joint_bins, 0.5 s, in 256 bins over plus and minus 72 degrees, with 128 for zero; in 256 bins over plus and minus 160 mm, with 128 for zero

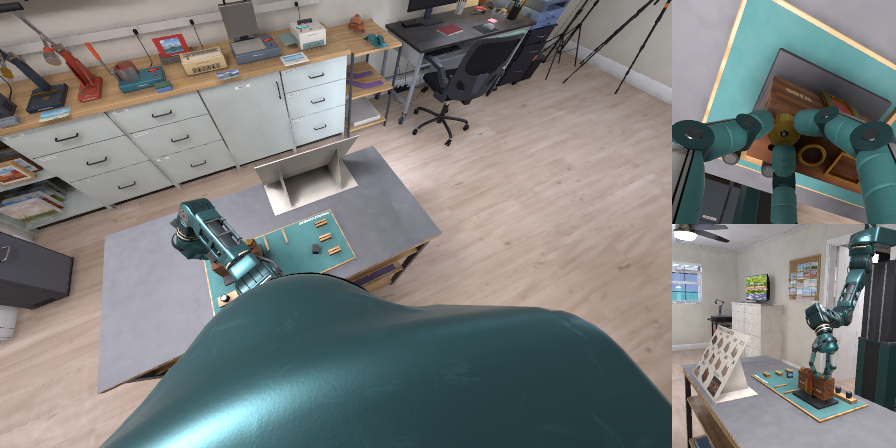R joints -25 32 71 36 -85 117, 511 271 140, 0 0 -100, 1 -100 0, 19, tips 0 -18 153, 15 9 153, -16 9 152. Torso joints 841. Base. Camera 92 -23 858, 46 -18 -87, -35 -94 0

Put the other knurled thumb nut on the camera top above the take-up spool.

124 121 140 110 146 167 32 128 120 132 137 134 131 119 136 134 128 128 128 128
